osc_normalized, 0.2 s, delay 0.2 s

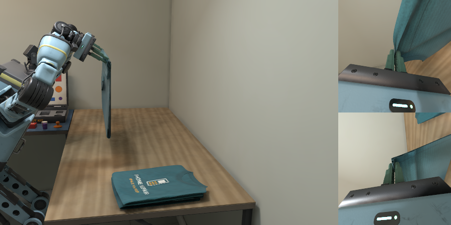R 481 -315 1305, 86 0 -51, -51 0 -86, 4. L 478 313 1307, 86 1 -51, -51 -1 -86, 5. Base. Camera 435 -1766 1425, 22 95 -24, 98 -22 3

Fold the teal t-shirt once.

[0.085, -0.002, -0.085, 0.006, 0.015, -0.012, 0.96, 0.088, 0.002, -0.082, 0.002, 0.016, -0.002, 1.00, 0.000, 0.000, 0.000]
